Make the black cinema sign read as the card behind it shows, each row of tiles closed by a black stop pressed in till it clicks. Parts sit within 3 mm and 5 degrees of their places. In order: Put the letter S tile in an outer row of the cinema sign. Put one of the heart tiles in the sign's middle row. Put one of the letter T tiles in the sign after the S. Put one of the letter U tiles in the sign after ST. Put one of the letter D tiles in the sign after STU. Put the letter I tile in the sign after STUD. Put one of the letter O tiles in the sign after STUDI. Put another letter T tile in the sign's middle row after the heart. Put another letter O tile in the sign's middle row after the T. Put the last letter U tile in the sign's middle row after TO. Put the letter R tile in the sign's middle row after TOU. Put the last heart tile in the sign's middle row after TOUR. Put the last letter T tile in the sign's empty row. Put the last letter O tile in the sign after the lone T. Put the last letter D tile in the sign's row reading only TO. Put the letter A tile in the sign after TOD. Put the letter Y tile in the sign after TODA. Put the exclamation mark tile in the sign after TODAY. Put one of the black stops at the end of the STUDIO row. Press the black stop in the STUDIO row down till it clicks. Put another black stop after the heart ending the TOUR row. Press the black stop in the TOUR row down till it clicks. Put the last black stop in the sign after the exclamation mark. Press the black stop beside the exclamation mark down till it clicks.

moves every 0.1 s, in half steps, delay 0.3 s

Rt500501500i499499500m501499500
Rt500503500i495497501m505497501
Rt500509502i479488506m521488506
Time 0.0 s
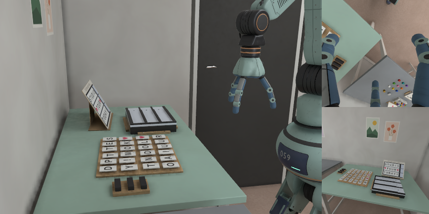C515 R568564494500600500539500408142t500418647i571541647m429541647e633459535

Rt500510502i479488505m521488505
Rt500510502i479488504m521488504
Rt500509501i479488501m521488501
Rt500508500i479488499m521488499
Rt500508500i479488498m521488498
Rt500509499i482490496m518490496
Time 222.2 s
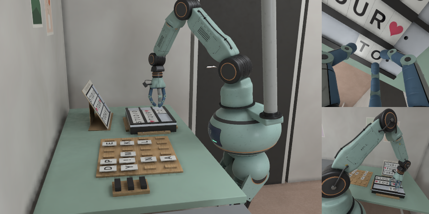C515 R496613682503599488482513598042t500451647i517510646m483509647e532484647

R470500391
R471500393
R472500394501500502500
R471500393
R468498392501502502500
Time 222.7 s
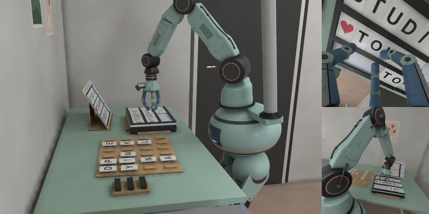C515 R487612650502600491483510598042t500451647i517510646m483509647e529478627

R471500393
R471500393500500500500
R469500394500500500500
R468500392501502502500
R471500393
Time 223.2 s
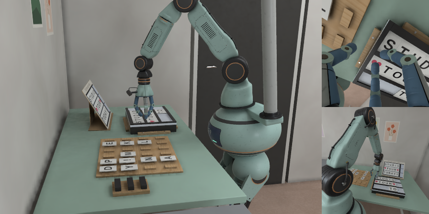C515 R479612621502600493484507598042t500451647i517510646m483509647e527477613

R471500393501500502500
R471498393
R470498391500500500500
R471500393500502500500
R471500393501502502500
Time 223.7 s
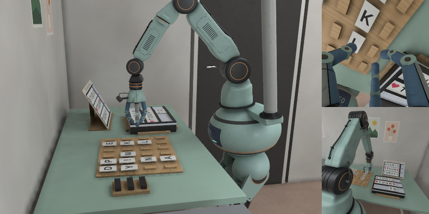C515 R472612595501600495484505599042t500451647i517510646m483509647e525480602

R469500394501500502500
R469498394501500502500
R471498393
R472500394500500500500
R471502393502500499500
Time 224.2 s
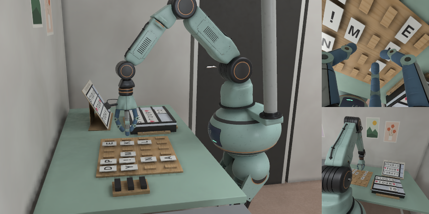C515 R463611562501600497485503599042t500451647i517510646m483509647e520488585

R470504391503502501500
R471512397
R477536413501500502500
R481558438
R490560466
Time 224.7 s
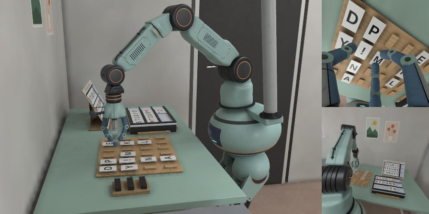C515 R455612533501600500486500599042t500451647i517510646m483509647e515501570

R495550489
R498526501
hold
R500500500
hold
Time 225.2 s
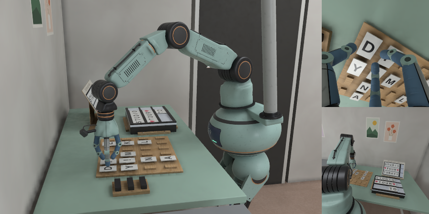C515 R452624521501600501486499599042t500451647i517510646m483509647e512513563

R500504500
R501514502
R501524502498502501500
R501528502
R500524500
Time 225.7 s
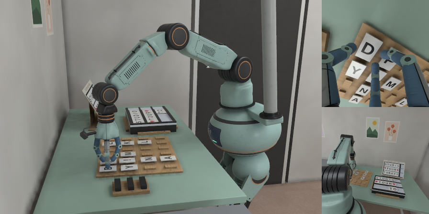C515 R452626522500600500486500599042t500451647i517510646m483509647e511514563

hold
R500504500
hold
hold
Rt500507500
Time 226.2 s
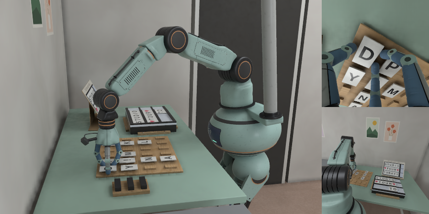C515 R452631522500600499487501599042t500451647i517510646m483509647e510517562

hold
Rt500507500
Rt500507499
Rt500508498i500499500
Rt500508498i500498500m501498499
Rt500508499i500496500m501497499
